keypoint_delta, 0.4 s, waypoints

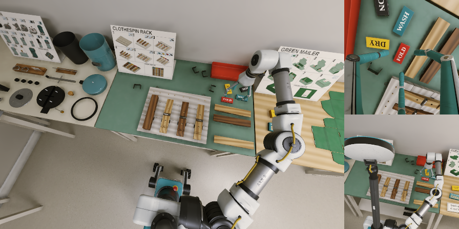R 387 727 417, -1 100 -1, -30 -1 -95, 75, tips 0 -44 199, 38 22 199, -38 22 199. Base. Camera 1635, 0 93 36, 100 1 0

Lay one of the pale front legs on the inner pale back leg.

R528518505498500507505501495t500499500i500500500m500499500 B499500500
